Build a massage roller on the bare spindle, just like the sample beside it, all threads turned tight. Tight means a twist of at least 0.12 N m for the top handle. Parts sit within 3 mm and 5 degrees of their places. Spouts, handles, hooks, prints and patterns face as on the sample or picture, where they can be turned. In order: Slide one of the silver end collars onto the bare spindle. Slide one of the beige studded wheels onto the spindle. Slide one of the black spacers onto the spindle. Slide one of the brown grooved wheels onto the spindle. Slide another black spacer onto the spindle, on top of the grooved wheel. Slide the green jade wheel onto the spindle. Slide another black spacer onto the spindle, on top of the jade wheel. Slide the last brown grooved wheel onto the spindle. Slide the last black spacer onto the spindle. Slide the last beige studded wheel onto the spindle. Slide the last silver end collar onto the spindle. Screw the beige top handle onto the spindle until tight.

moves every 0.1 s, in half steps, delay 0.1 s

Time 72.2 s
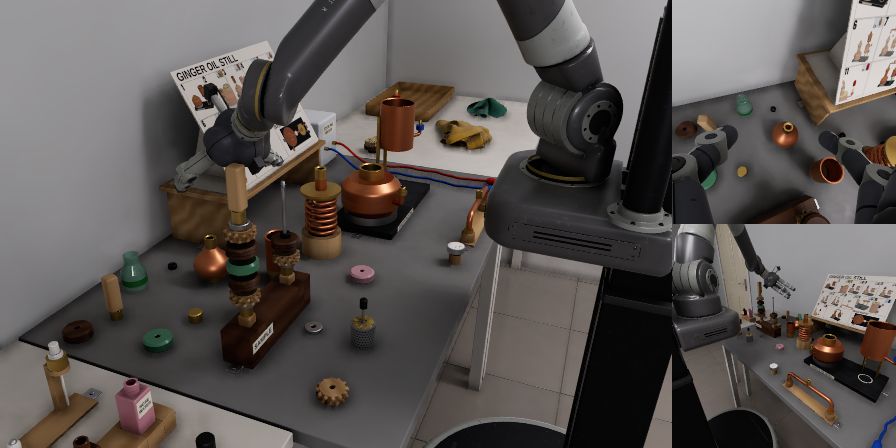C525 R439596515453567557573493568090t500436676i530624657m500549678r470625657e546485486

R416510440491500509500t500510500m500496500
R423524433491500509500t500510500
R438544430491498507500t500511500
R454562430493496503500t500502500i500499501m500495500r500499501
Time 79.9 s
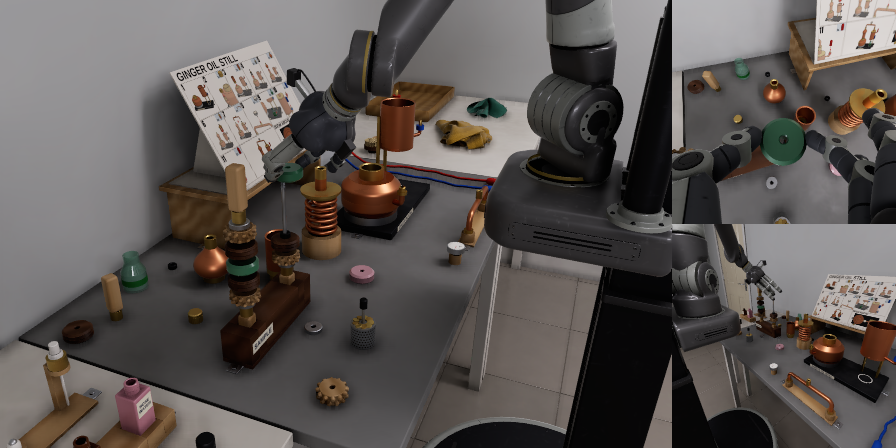C525 R478591505451574547567498574048t500463675i530595676m500534677r470594676e578471496

R491514509
R497512504
R502512500
R502516500
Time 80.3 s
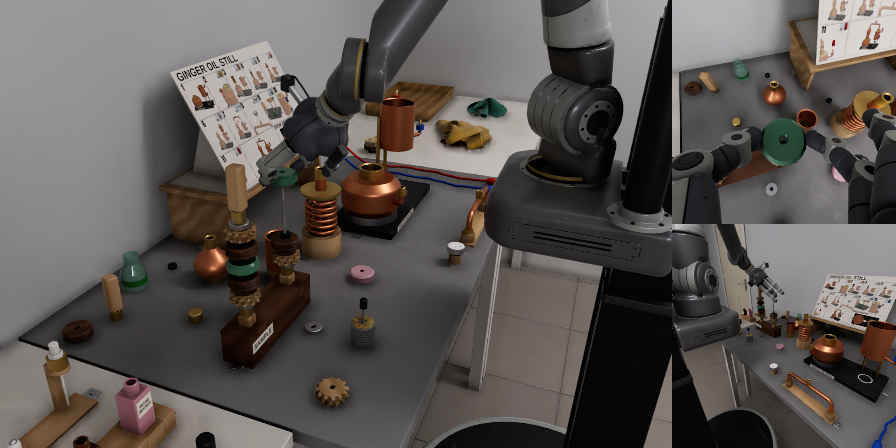C525 R475594508451574547567498574048t500463675i530595676m500534677r470594676e575472496

R500524500
R500536500
R500556500
R500568498e444522471
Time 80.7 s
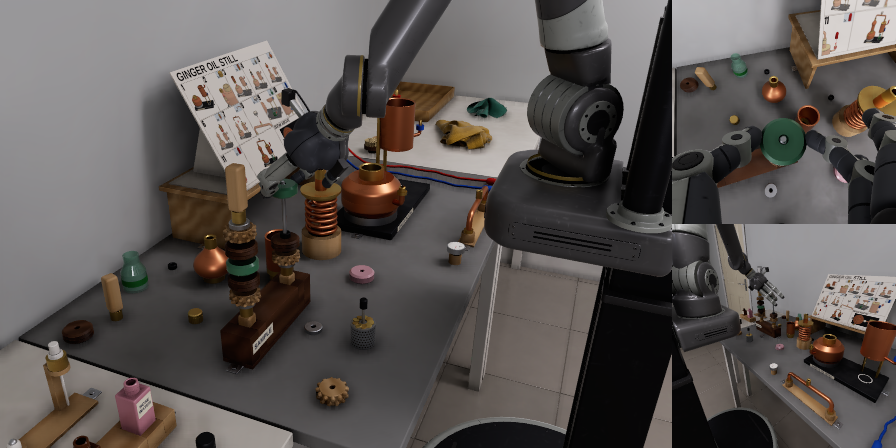C525 R475601508451573547567498574048t500463675i530595676m500534677r470594676e570473494

R500568498
R502560498
R502544502
R502528502
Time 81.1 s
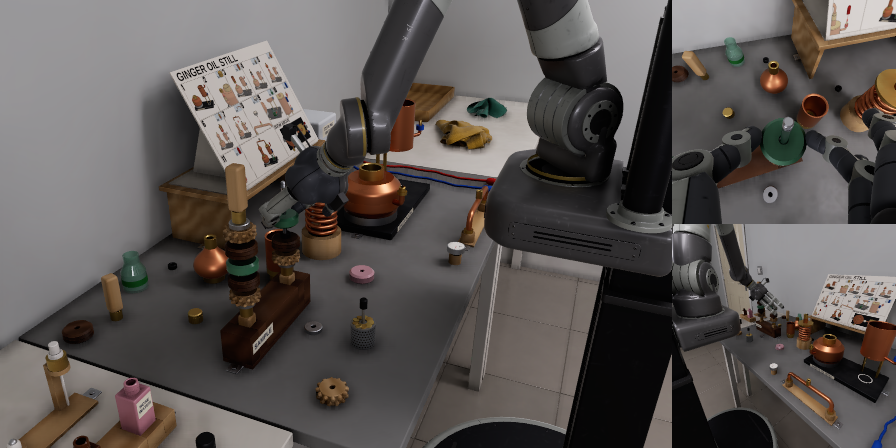C525 R475615508451573547567498574048t500463675i530595676m500534677r470594676e558478488

R502516500
R502510500
R500506500
hold
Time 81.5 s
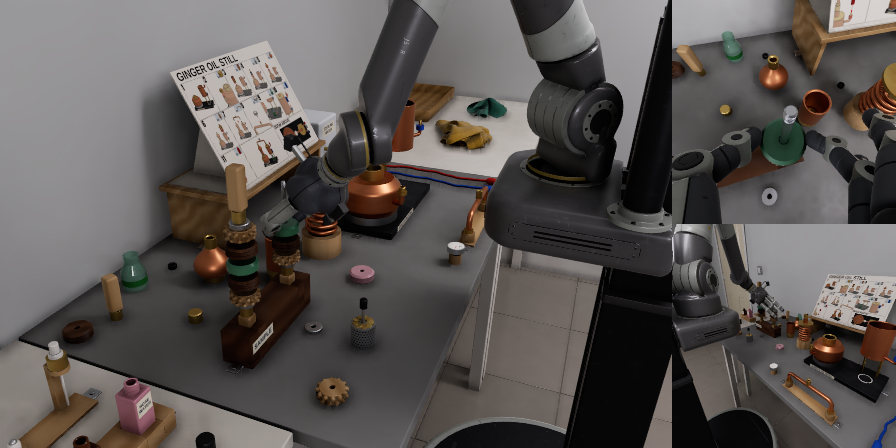C525 R475619508451573547567498574048t500463675i530595676m500534677r470594676e554480487

hold
hold
Rt500502502i500504498m500492501r500505498
Rt500480507i500515492m500516506r500515493
Rt500457504i500517491m500541504r500518490
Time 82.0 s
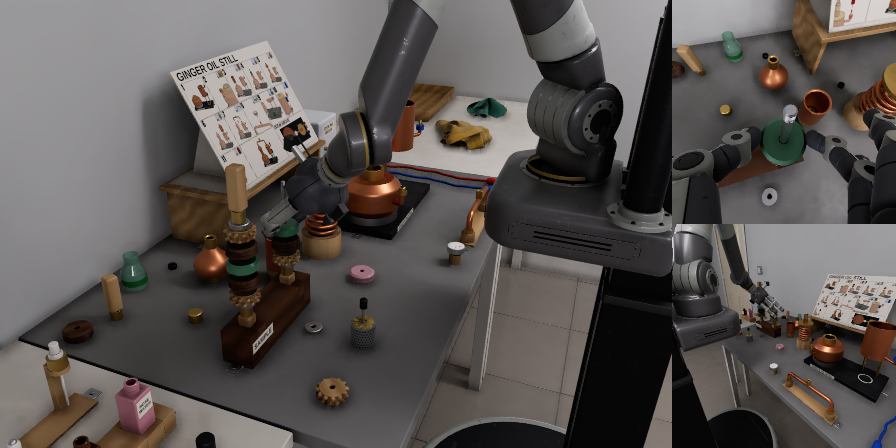C525 R475619508451573547567498574050t500462677i530597675m500535679r470597675e554481487

Rt500450498i500516490m500550499r500521486
Rt500464495i500515488r500517487
Rt500480495i500513490m500520495r500511492
Rt500491497r500505496
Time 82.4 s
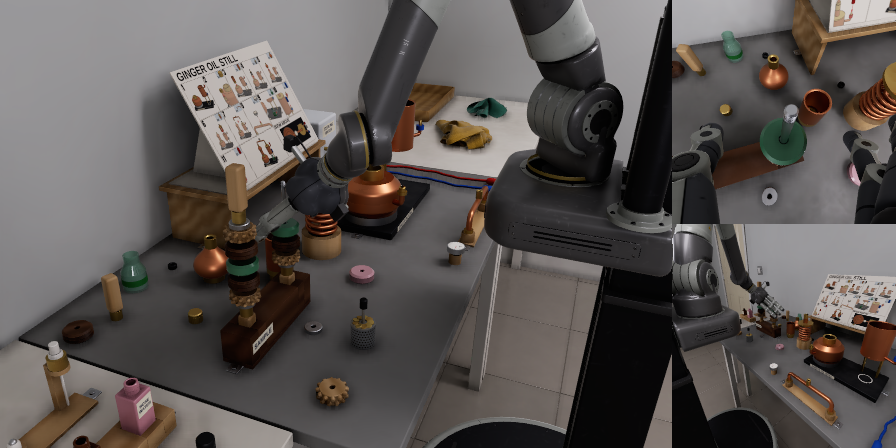C525 R475619508451573547567498574147t500414678i530618662m500584680r470621660e553481487

hold
R500498502
R491490509496502501500
R477478517491504503500
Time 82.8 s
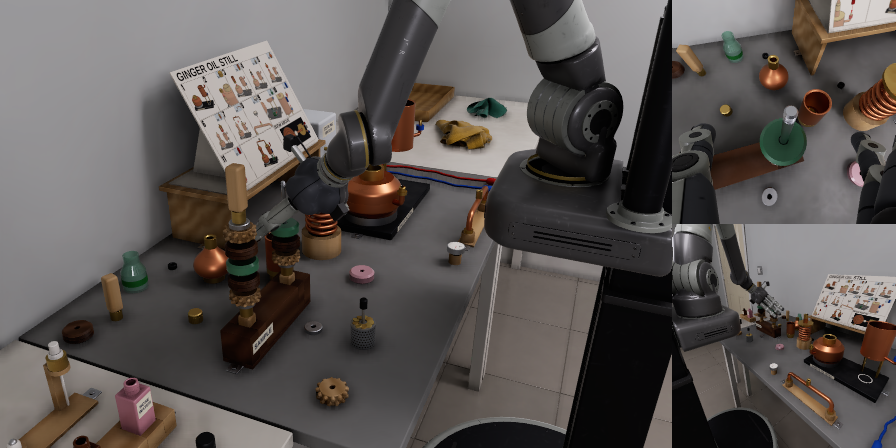C525 R475619508451574546567499574152t500408676i530624658m500590678r470624657e554481487

R466466535483504505500
R458458550477506506500
R449464565474508508500
R442478574474508510500
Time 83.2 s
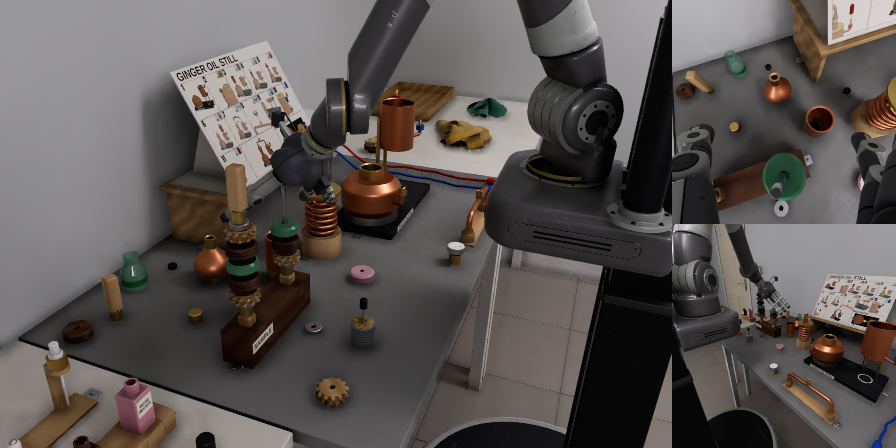C525 R466611516450577538571512570152t500407676i530624658m500590678r470624657e558477493

R439502575476510510500
R440522570478510511500
R448534563482510509500
R456538558484510510500
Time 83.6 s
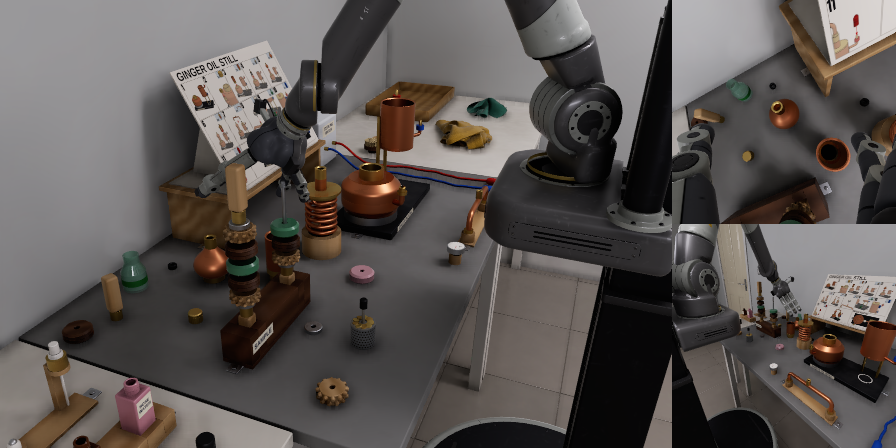C525 R453613532446579528574528561152t500407676i530624658m500590678r470624657e552480501

R464542559484512510500e458532574
R470546564484512510500e463536581
R476548561484512510500e471538593
R484546560486514510500
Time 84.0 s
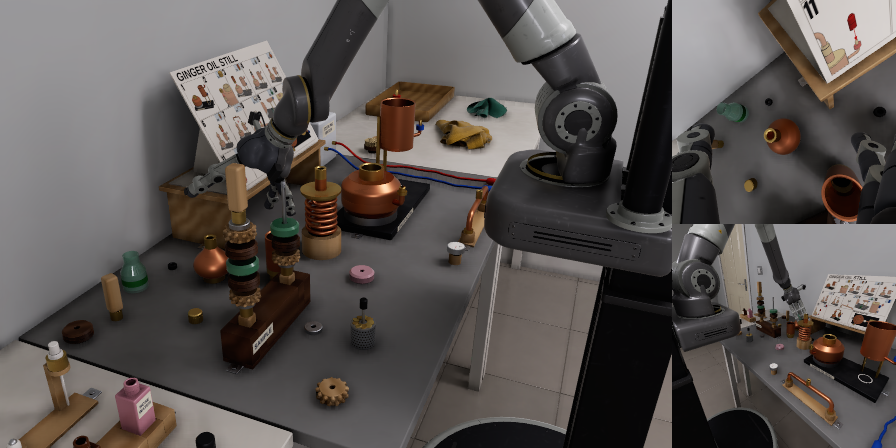C525 R445623546444579524577540550152t500407676i530624658m500590678r470624657e542487515

R491542557488514510500
R494538550490510511500
R495532542493508509500
R499524532493506505500
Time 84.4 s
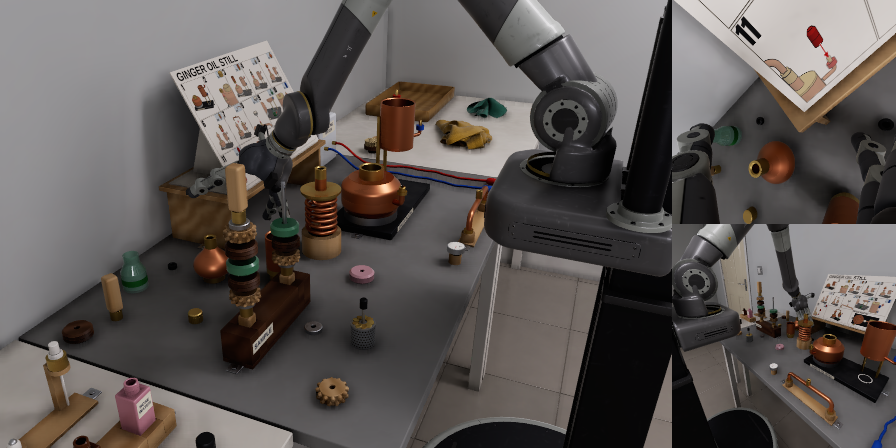C525 R443631557441577523578548540152t500407676i530624658m500590678r470624657e539496535

R501516518495504503500
R501508508
hold
hold
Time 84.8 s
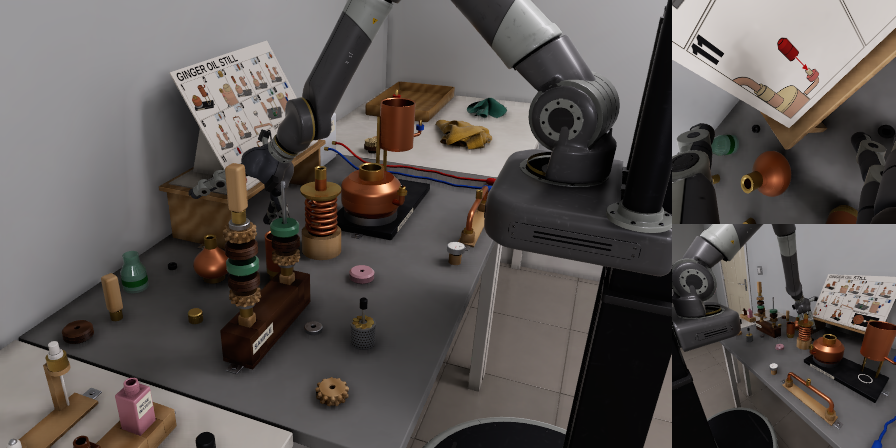C525 R443635562440577522578551535152t500407676i530624658m500590678r470624657e539500543

hold
R498506510502498502500
R495514517503494505500
R492520525503490507500
R491520529503488507500
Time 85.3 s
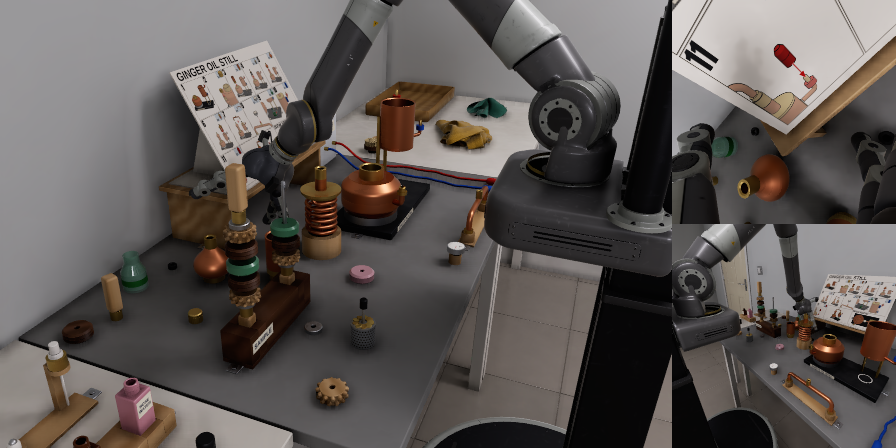C525 R442636563438575522577552538152t500407676i530624658m500590678r470624657e539502547

R494520525501490506500
R495520521501492504500
R496518514
R497512506
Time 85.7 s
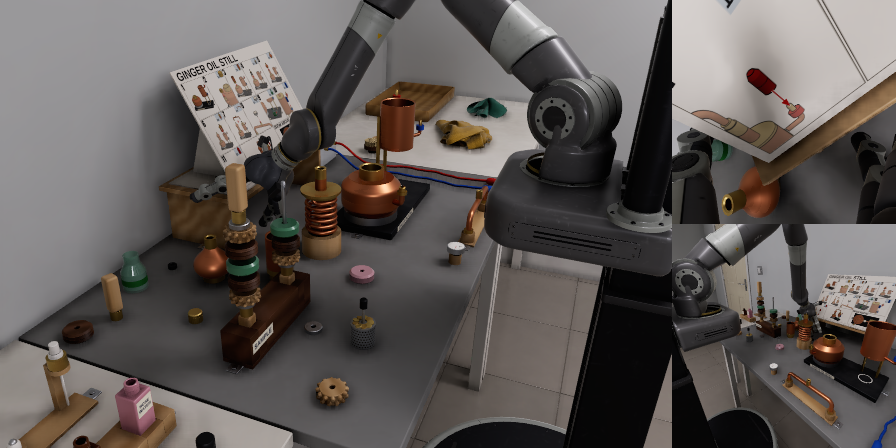C525 R440641569434572519571554544152t500407676i530624658m500590678r470624657e542509558

R500506502
hold
hold
hold
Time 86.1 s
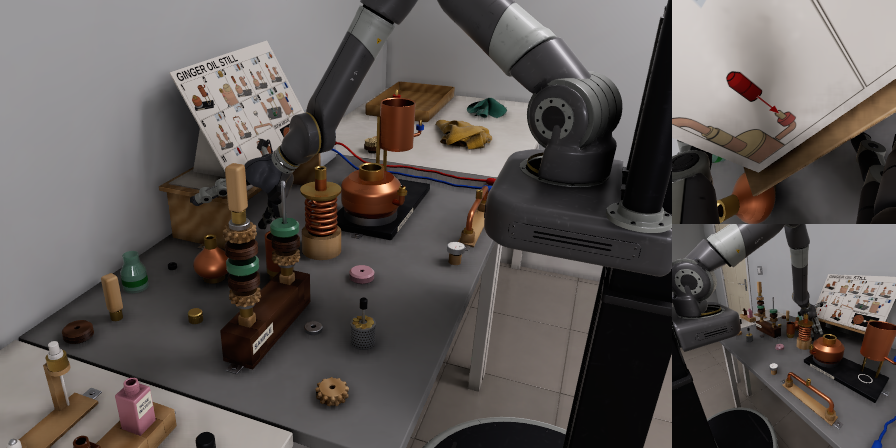C525 R440643570433572518571554545152t500407676i530624658m500590678r470624657e541511560

R500502500
R500506500
R500510500
R500510500
R500510500
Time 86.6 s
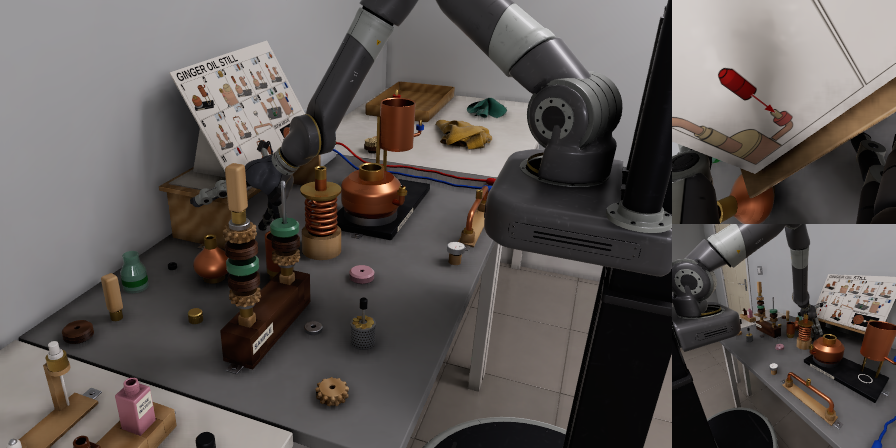C525 R440644570433572518571554544152t500407676i530624658m500590678r470624657e541512561

R500500500
hold
hold
hold
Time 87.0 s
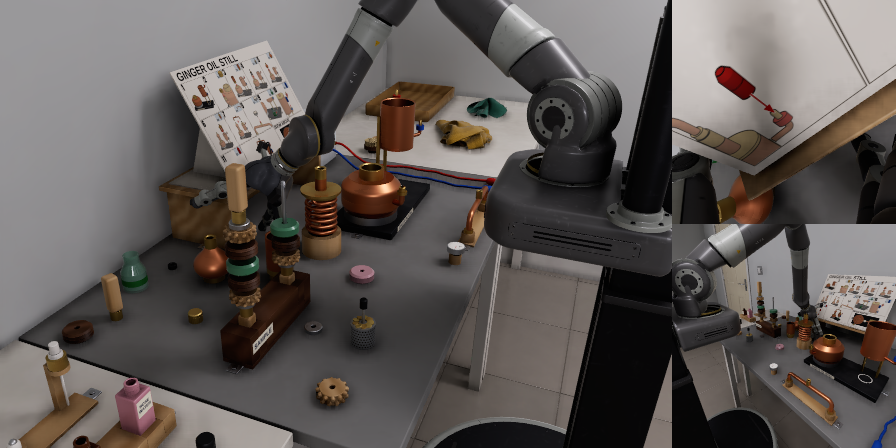C525 R440644570434573518571554545152t500407676i530624658m500590678r470625657e541512560

hold
hold
hold
hold
R500502498
